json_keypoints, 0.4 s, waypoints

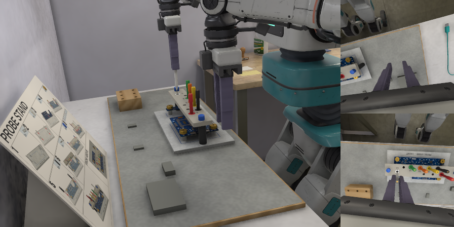R 426 -122 198, 0 0 -100, 0 100 0, 11. L 375 327 165, 0 0 -100, 0 100 0, 34. Base. Camera 550 1031 461, -7 -93 -35, -99 11 -9
{"right": {"points": [426.2, -122.3, 318.1, 425.7, -138.0, 198.1, 425.8, -106.7, 198.1]}, "left": {"points": [374.7, 327.1, 285.2, 374.6, 354.5, 165.2, 374.5, 300.3, 165.1]}, "base": [0.0, 0.0, 0.000]}

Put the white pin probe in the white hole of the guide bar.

{"right": {"points": [425.3, -122.9, 282.7, 425.1, -133.0, 162.7, 425.1, -112.7, 162.7]}, "left": {"points": [374.6, 326.8, 285.4, 374.5, 354.2, 165.5, 374.3, 300.0, 165.3]}, "base": [-0.1, 0.0, 0.000]}
